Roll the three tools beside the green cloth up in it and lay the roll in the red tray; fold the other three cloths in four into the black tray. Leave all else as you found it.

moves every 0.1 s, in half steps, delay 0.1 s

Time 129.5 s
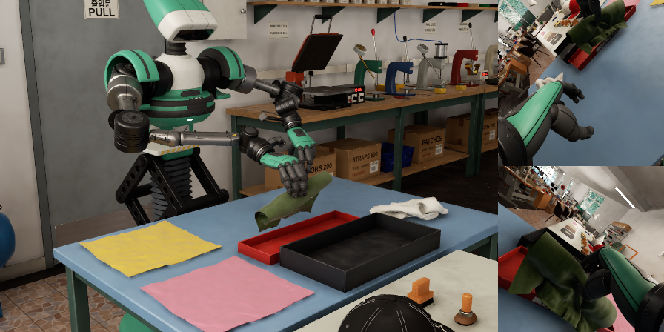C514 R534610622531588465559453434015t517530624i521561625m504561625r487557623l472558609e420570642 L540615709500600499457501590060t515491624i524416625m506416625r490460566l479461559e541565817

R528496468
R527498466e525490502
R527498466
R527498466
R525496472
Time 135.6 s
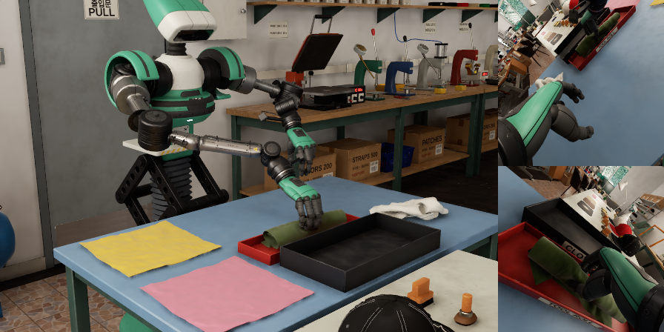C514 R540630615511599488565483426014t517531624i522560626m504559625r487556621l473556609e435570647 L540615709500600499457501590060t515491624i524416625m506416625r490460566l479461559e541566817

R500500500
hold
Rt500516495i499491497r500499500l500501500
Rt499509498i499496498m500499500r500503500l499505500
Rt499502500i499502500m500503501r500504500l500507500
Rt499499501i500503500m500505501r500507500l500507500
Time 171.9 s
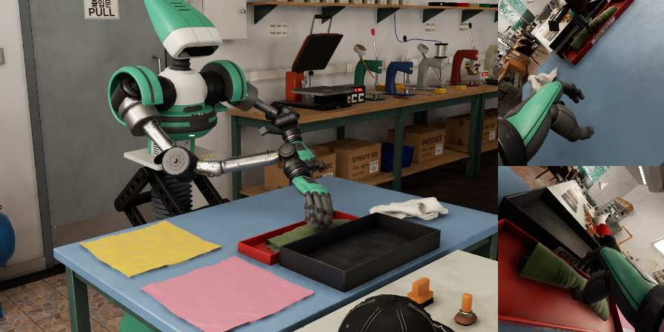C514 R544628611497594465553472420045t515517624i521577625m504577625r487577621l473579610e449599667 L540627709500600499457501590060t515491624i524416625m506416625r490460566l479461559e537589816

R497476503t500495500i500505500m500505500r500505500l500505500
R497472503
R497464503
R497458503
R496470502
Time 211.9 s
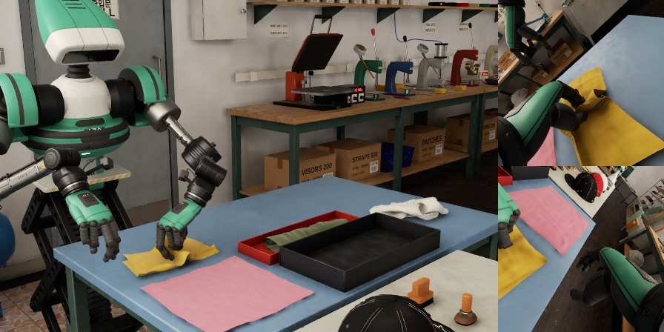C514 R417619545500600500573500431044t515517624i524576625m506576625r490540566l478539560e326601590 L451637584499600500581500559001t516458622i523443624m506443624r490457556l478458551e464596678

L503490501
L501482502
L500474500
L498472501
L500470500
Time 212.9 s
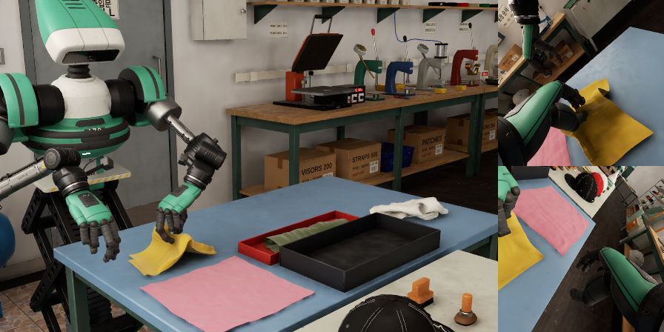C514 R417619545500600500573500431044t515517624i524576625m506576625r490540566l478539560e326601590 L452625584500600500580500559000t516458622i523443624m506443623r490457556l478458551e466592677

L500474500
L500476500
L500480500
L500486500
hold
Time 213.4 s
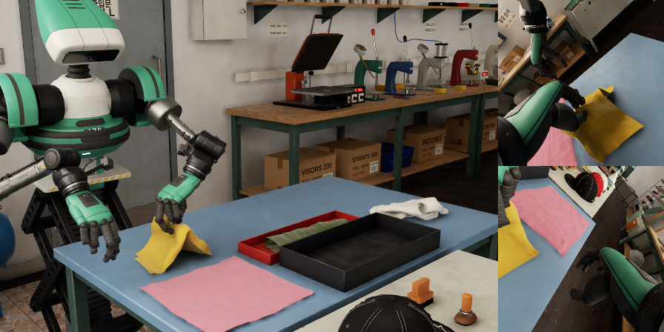C514 R417619545500600500573501431044t515517624i524576625m506576625r490540566l478539560e326601590 L452619584500600500580500559000t516458622i523443624m506444623r490457556l478458551e467590676

L498498501
hold
L500500500499500498500
hold
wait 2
L500494500
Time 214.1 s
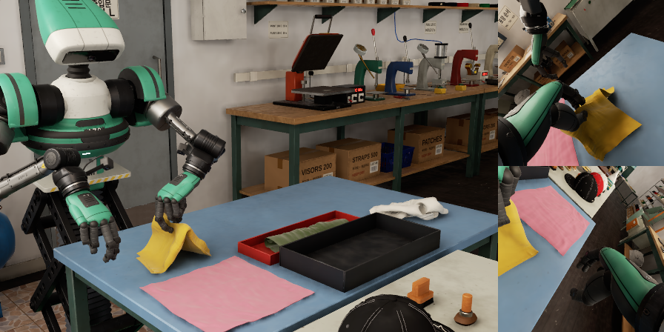C514 R417619545500600500573501431044t515517624i524576625m506576625r490540566l478539560e326601590 L452619584500600500580500559000t516458622i523443624m506444623r490457556l478458551e467590676

L498486501
L498476501
L500470500
L500464500
L497460499501500502500
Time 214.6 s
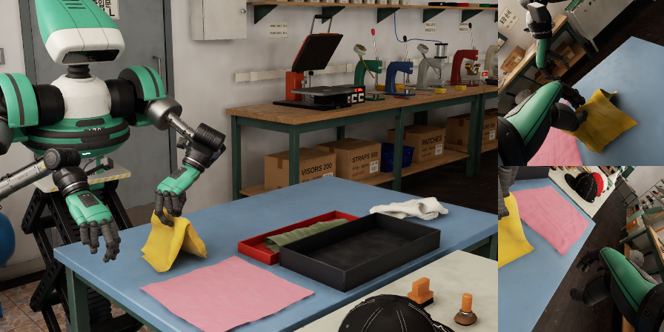C514 R417619545500600500573501431044t515517624i524576625m506576625r490540566l478539560e326601590 L452613584501600500580500560000t516458622i523443624m506444623r490457556l478458551e468588676

L498460501
L500462500
L502464499
L502468499500498500500
L504468498500494500500
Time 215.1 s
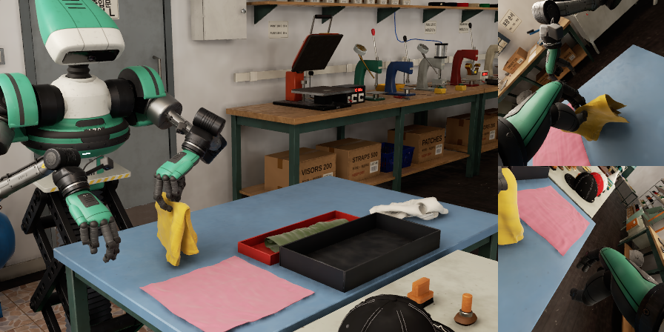C514 R417619545500600500573501431044t515517624i524576625m506576625r490540566l478539560e326601590 L452604584500600500580500560000t516458622i523443624m506444623r490457556l478458551e468584673

L505470498500490500500
L510472498500486500500
L512474497500484500500
L514476496500482500500
L513476494500480500500
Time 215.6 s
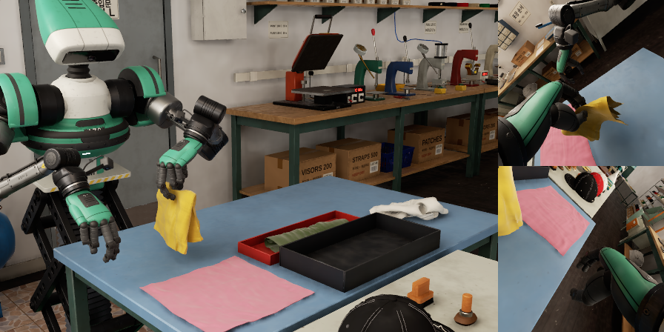C514 R417619545500600500573501431044t515517624i524576625m506576625r490540566l478539560e326601590 L454597583500600500572500569000t516458622i523443624m506444623r490457556l478458551e470582673

L513482494500480500500
L511486495500482500500
L509490496500486500500
L507492497500490500500
hold
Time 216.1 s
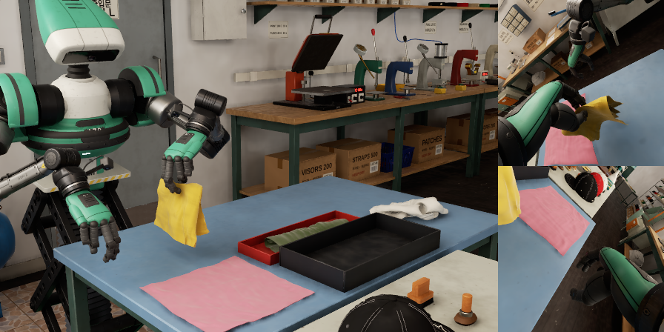C514 R417619545500600500573501431044t515517624i524576625m506576625r490540566l478539560e326601590 L457594582500600500561500579000t516458622i523443624m506444623r490457556l478458551e471581674

hold
hold
hold
hold
hold
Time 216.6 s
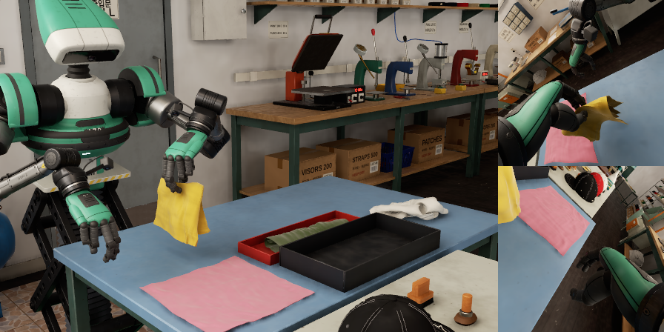C514 R417619545500600500573501431044t515517624i524576625m506576625r490540566l478539560e326601590 L457593582500600500561500579000t516458622i523443624m506444623r490457556l478458551e471581674

hold
hold
hold
hold
hold
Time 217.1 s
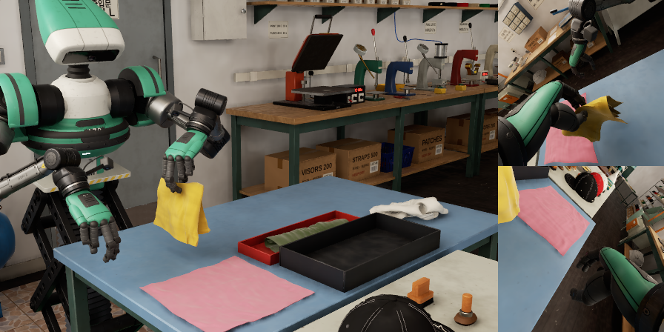C514 R417619545500600500573501431044t515517624i524576625m506576625r490540566l478539560e326601590 L457593582500600500561500579000t516458622i523443624m506444623r490457556l478458551e471581674

hold
hold
hold
hold
hold
hold
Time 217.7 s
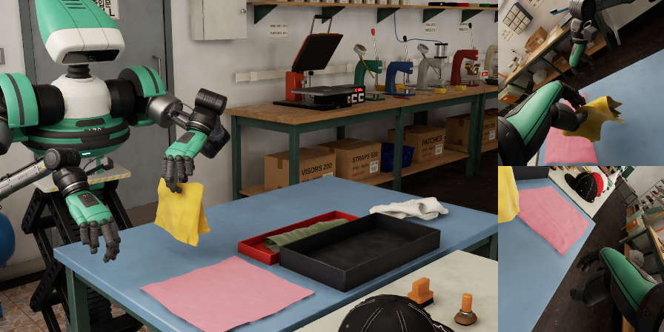C514 R417619545500600500573501431044t515517624i524576625m506576625r490540566l478539560e326601590 L457593582500600500561500579000t516458622i523443624m506444623r490457556l478458551e471581674

hold
R500498500 L501496502
Re500506496 Le506502499
Re501512493 Le507506497
Re503518492 Le508514494
R500494500e506520489 L500496500e508516492
Re507524486 Le510520489
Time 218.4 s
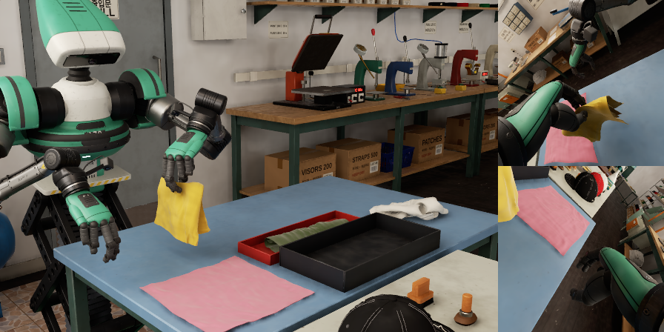C514 R417619545500600500573501431044t515517624i524576625m506576625r490540566l478539560e327604588 L457593582500600500561500579000t516458622i523443624m506444623r490457556l478458551e472583673

Re508528483 L498496501e511522486
Re510532483 Le511526484
Re513534479 Le512528482
Re514536478 L500496500e513528479
Re516536478 Le513528479
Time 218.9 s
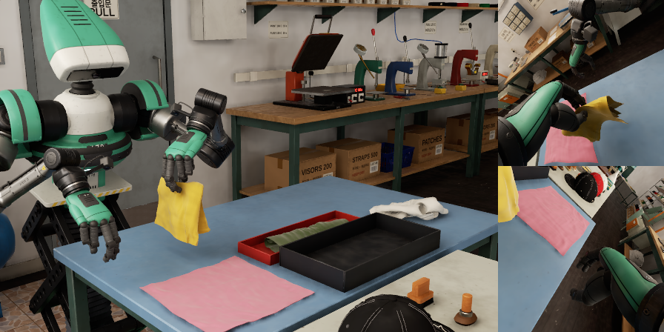C514 R417619545500600500573500431044t515517624i524576625m506576625r490540566l478539560e330613583 L457593582500600500561500579000t516458622i523443624m506444623r490457556l478458551e475590669

Re518536477 Le513528479
Re520536476 Le512528477
Re520536476 Le512528477
Re522534475 Le512526477
Re522534475 L498498501e511526475
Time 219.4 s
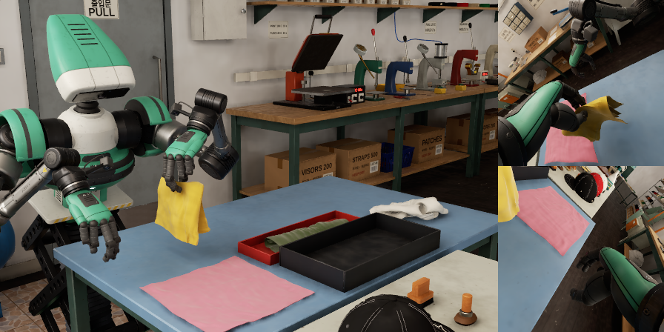C514 R418619545500600500573500431044t515517624i524576625m506576625r490540566l478539560e335622577 L457593582500600500561500579000t516458622i523443624m506444623r490457556l478458551e478597663

R498498501e524534474 Le511526475
Re525534473 Le511526475
R500500500e524532474 L500500500e509524476
Re522526480 Le506520480
R500500500e517518484 Le504514485
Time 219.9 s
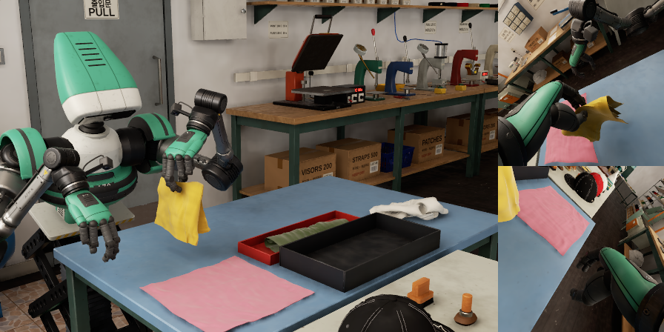C514 R417619545500600500573500431044t515517624i524576625m506576625r490540566l478539560e341630571 L457593582500600500561500579000t516458622i523443624m506444623r490457556l478458551e481604657

Re512514488 L499500503e504510489
Le504510494
R500502500
hold
hold
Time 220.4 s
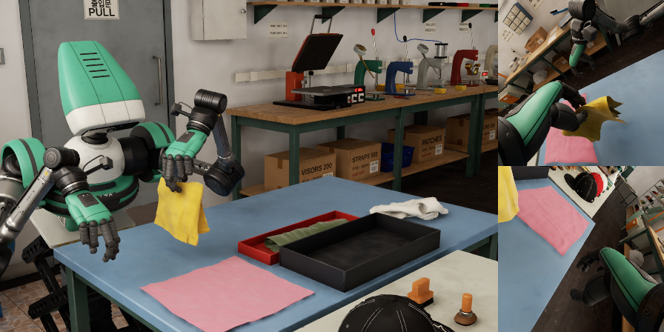C514 R417619545500600500573500431044t515517624i524576625m506576625r490540566l478539560e343632569 L457593582500600500561500579000t516458622i523443624m506444623r490457556l478458551e482605656

L500502500
hold
hold
hold
hold
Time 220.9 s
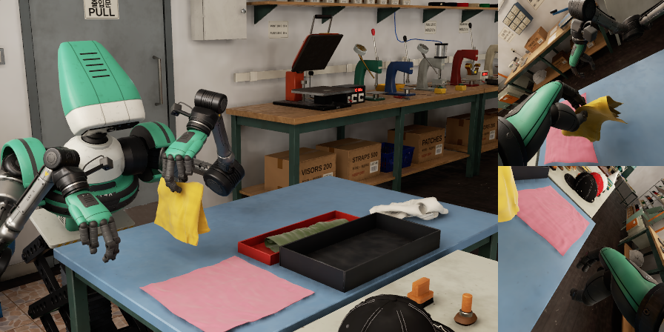C514 R417619545500600500573500431044t515517624i524576625m506576625r490540566l478539560e343632569 L457593582500600500561500579000t516458622i523443624m506444623r490457556l478458551e482605656

R503500501t500501500 L504500498500498500500
R504498500m500499500e493490494 L508498499500496500500e509492509
R508496499e491484491 L512496497499492498500e515488513
R507496497e491484491 L514496496497490499500e513488514
R510496498e497486493 L517496495497488499500
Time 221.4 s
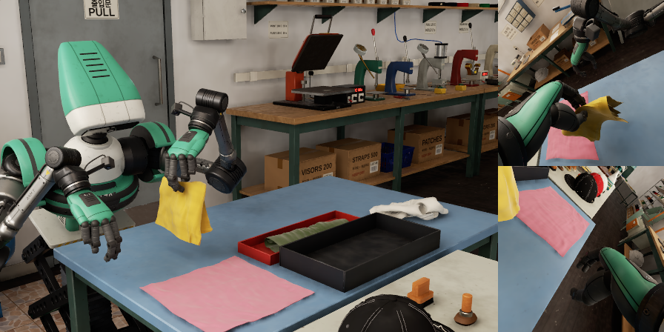C514 R419619545500600501573501431042t515518624i524576625m506575625r490540566l478539560e342630568 L459593581501600500557500582000t516458622i523443624m506444623r490457556l478458551e484603658

R512494497e499484492 L521494493497486499500
R514496496e501484493 L525494493497486499500
R515494494e501484493 L529494492497484499500
R517492495e503482492 L533494490497480499500
R519492494e506482493 L535494489497478497500
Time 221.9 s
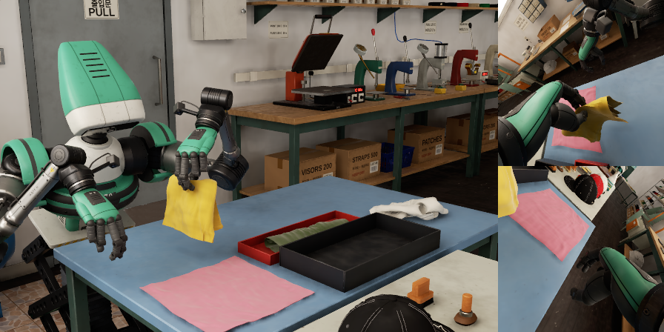C514 R422617543500600501573501431042t515518624i524576625m506575625r490540566l478539560e342625566 L466591579502600498545501589000t516458622i523443624m506444623r490457556l478458551e485602660

R521492493e509482491 L537494490494478496500
R521490493e510482493 L542494490494476496500
R523492492498500501500e515486494 L545496489494474496500
R523490492 L547494488492474497500
R523494492 L548496490492476497500
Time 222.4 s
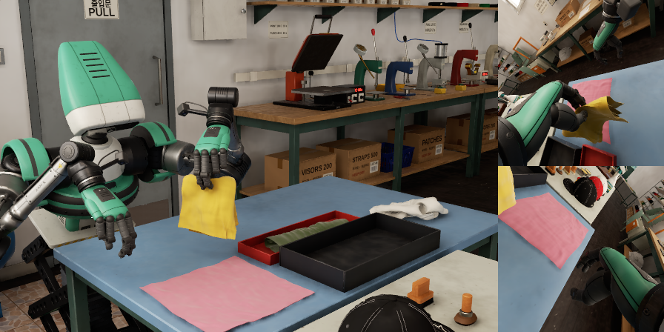C514 R428615541499600500573501431042t515518624i524576625m506575625r490540566l478539560e346621564 L477590576506600493524505597000t516458622i523443624m506444623r490457556l478458551e487601662

R525492491499500498500 L549496492491476495500
R524494490 L551496491489476494500
R522494490 L549498492487476495500
R522494490 L551498493487476495500
R522496490 L551498493487476495500
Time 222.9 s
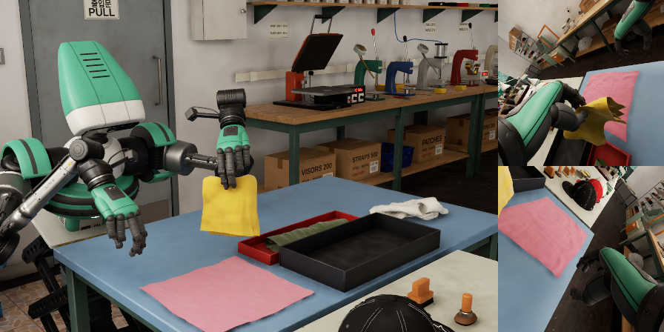C514 R434614539500600500573500431042t515518624i524576625m506575625r490540566l478539560e351619564 L491589573512598485503514599000t516458622i523443624m506444623r490457556l478458551e489602666

R524496490 L553498492487476495500
R521498488 L553500492485476496500
R521500488 L554500489484478494500
R521500488 L556500488484478494500
R523500488 L559500489485478496500
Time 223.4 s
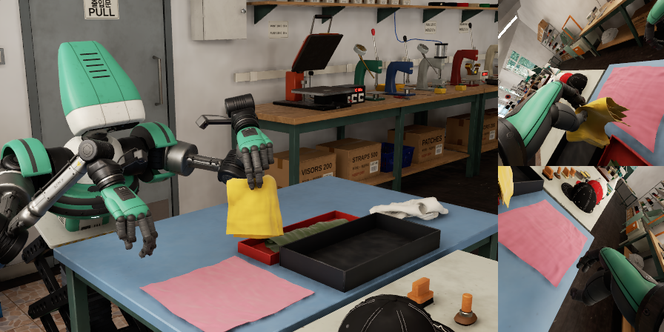C514 R440613536500600500573500431042t515518624i524576625m506575625r490540566l478539560e356617564 L505589570520595476484527595000t516458622i523443624m506444623r490457556l478458551e491604669

R523500488 L559502489483478496500
R522498486 L561502489481478497500
R520498487 L562502488481478497500
R521500488 L562502488481480495500
R521500488 L562502486481480495500
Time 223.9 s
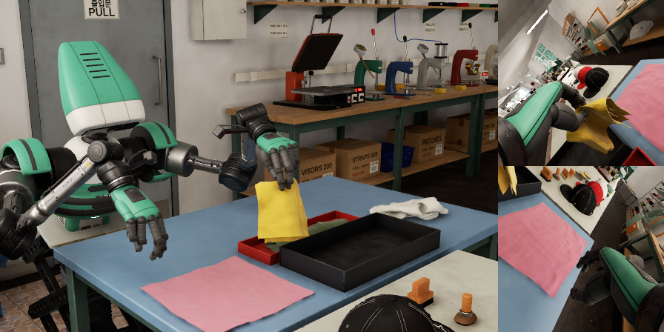C514 R446613532500600500573500431042t515518624i524576625m506575625r490540566l478539560e361615565 L521589567528590466468542585000t516458622i523443624m506444623r490457556l478458551e492607671

R523498488 L563504483481482495500
R522498486 L562504481481482495500
R522500486 L559504480482484495500
R520500487 L558506477482486495500
R520500487 L557506475482488495500
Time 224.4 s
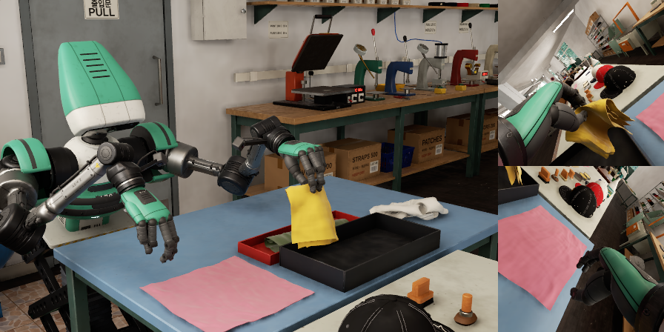C514 R452613528500600500572500431042t515518624i524576625m506575625r490540566l478539560e366612566 L538590561537582457458556571000t516458622i523443624m506444623r490457556l478458551e490609669

R520498487 L554508474483490496500
R520498487 L550508476485490496500
R519498487 L547510477485490496500
R515500489 L543508479487492495500
R513498490 L539508479487494495500
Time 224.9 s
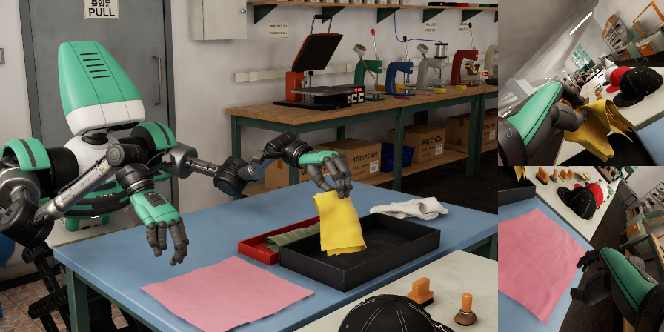C514 R457613525500600500572500431042t515518624i524576625m506575625r490540566l478539560e371609567 L551593555544575450455566560000t516458622i523443624m506444623r490457556l478458551e488608664

R512500493 L533508481489494496500
R512498493 L529508483490496498500
R510498493 L526504484492496497500
R508498494 L522504486494496496500
R507500495 L515502489495498498500
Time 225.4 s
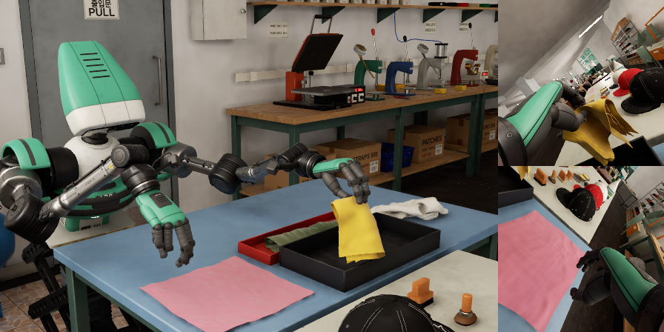C514 R460613523500600500572500431042t515518624i524576625m506575625r490540566l478539560e374607568 L559594550548570446455572553000t516458622i523443624m506444623r490457556l478458551e484604659

L512502493
R502500499 L507502497497500499500
hold
hold
hold
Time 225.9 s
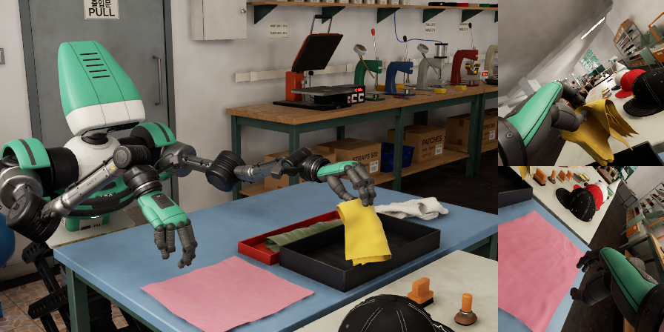C514 R460613522500600500572500431042t515518624i524576625m506575625r490540566l478539560e375606568 L561595549548568445455573552000t516458622i523443624m506444623r490457556l478458551e483602657

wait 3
L499502503
L500504504
L501508508
L500510511
L499516512500498500500
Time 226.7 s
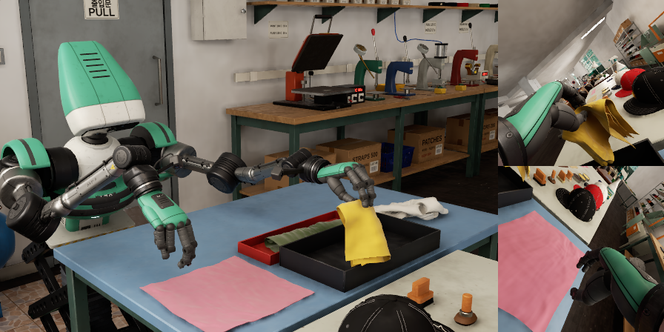C514 R460613522500600500572500431042t515518624i524576625m506575625r490540566l478539560e375606568 L561597550548568445455573552000t516458622i523443624m506444623r490457556l478458551e484605659

R500498500 L499516513
L498520516
L497522519
L495526518
L493524518
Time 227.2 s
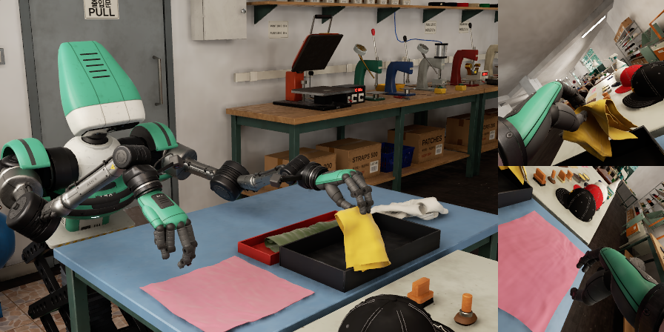C514 R460613522500600500572500431042t515518624i524576625m506575625r490540566l478539560e375606568 L560602554549568445455573551000t516458622i523443624m506444623r490457556l478458551e486613664

L491524519501500502500
L490524522
L487524521503500503500
L485524520
L484522518504500505500
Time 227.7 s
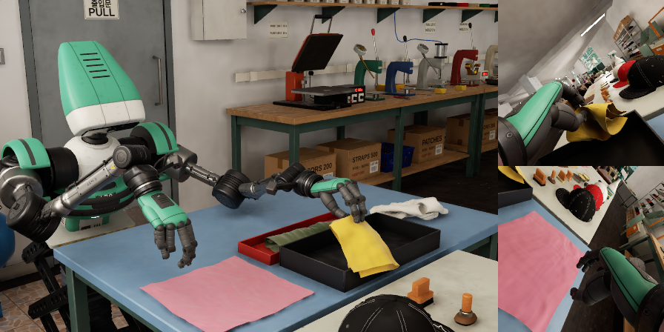C514 R460613522500600500572500431042t515518624i524576625m506575625r490540566l478539560e375606568 L557609559548570447454572552000t516458622i523443624m506444623r490457556l478458551e487621670

L485524520506500504500e508514527
L485522520507502506500e509510526
L483522521508502508500
L483520521508500508500
L485524520510500509500
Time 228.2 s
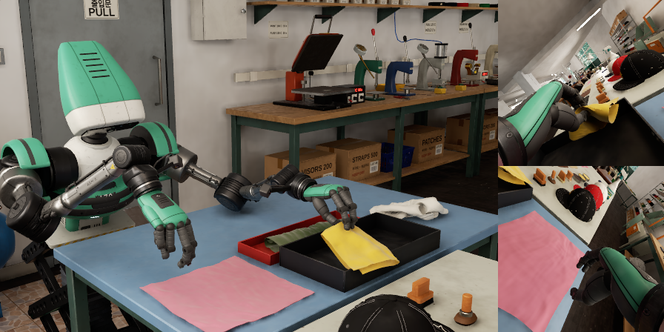C514 R459613522500600500572500431042t515518624i524576625m506575625r490540566l478539560e374606568 L552613564544575450451567556000t516458622i523443624m506444623r490457556l478458551e489624676

L490534522511500510500
R508496508 L512496501497500497500 B500500501
B499500501
L522494499494500496500 B500501500
B500500500
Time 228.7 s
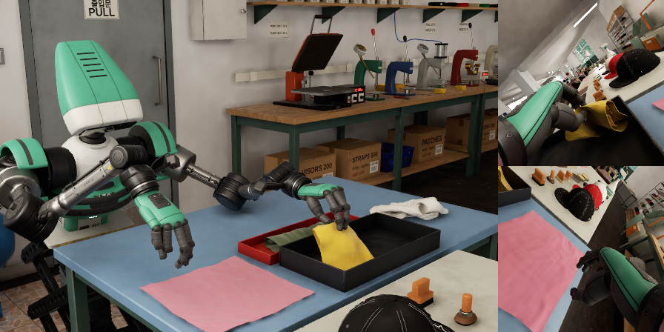C514 R459613522501600500572500431042t515518624i524576625m506575625r490540566l478539560e374606568 L550614565542577452449564558000t516458622i523443624m506444623r490457556l478458551e489624677

L521496497494500496500 B500500499
L506502504498500501500e504494505 B500500500
Le509488511
L495504504503500503500e514482516
Le510482509
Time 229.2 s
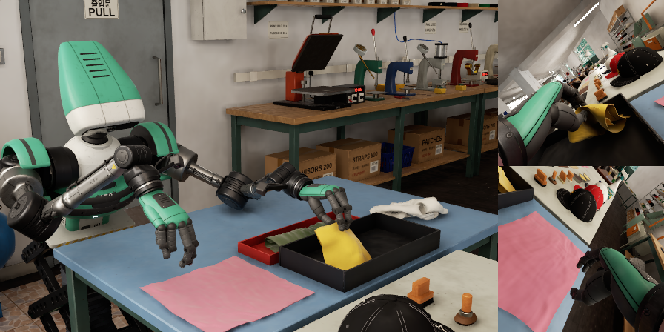C514 R461613523500600500573500431042t515518624i524576625m506575625r490540566l478539560e375606568 L552615566542577452449564557000t516458622i523443624m506444623r490457556l478458551e491622679

hold
hold
hold
hold
L500498500
hold
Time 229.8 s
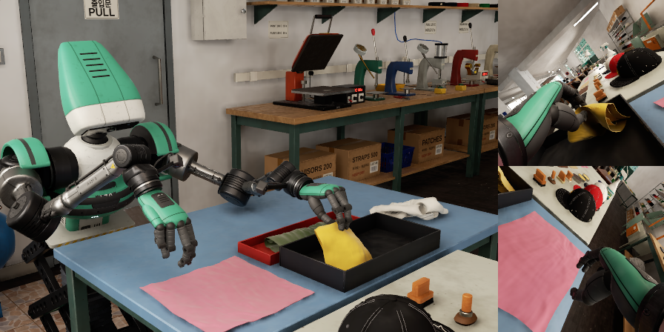C514 R460613522500600500572500431042t515518624i524576625m506575625r490540566l478539560e375606568 L551614565542577452449564558000t516458622i523443624m506444623r490457556l478458551e491621679

hold
L498500501e509484511
Le519468518
L498500501e520458522
Le520456520
